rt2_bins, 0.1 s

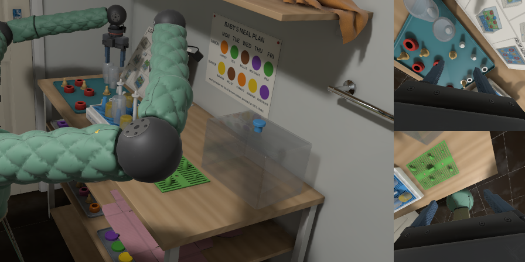R 600 -129 313, 0 0 -100, 0 -100 0, 110. L 601 700 157, -1 -1 -100, 69 -72 0, 69. Camera 257 -1306 798, 33 85 -42, 94 -31 10

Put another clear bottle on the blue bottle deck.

0 128 128 128 128 128 128 0 130 144 123 128 127 133 95
